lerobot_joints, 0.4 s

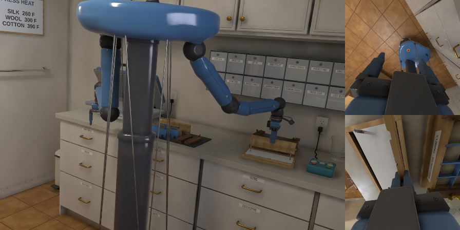R joints 62 35 64 0 -99 -135, 344 -708 103, 0 0 -100, 95 -30 0, 12. L joints 30 -14 127 0 -113 -15, 300 342 92, 0 0 -100, 26 -97 0, 94. Torso joints 824. Base. Camera -1530 -348 591, 97 13 -21, 15 -99 9
{"right_j1.pos": 61.9, "right_j2.pos": 35.2, "right_j3.pos": 63.8, "right_j4.pos": 0.3, "right_j5.pos": -99.0, "right_j6.pos": -134.6, "right_grip.pos": 12, "left_j1.pos": 30.0, "left_j2.pos": -14.2, "left_j3.pos": 126.8, "left_j4.pos": 0.0, "left_j5.pos": -112.6, "left_j6.pos": -15.0, "left_grip.pos": 100, "t1.pos": 823.8, "forward.pos": 0.0, "left.pos": 0.0, "turn_left.pos": 0.0}

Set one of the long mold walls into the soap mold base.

{"right_j1.pos": 62.0, "right_j2.pos": 35.4, "right_j3.pos": 60.6, "right_j4.pos": 0.3, "right_j5.pos": -96.0, "right_j6.pos": -134.1, "right_grip.pos": 0, "left_j1.pos": 30.0, "left_j2.pos": -14.2, "left_j3.pos": 126.8, "left_j4.pos": 0.0, "left_j5.pos": -112.6, "left_j6.pos": -15.0, "left_grip.pos": 100, "t1.pos": 823.8, "forward.pos": 0.1, "left.pos": -0.3, "turn_left.pos": 0.0}
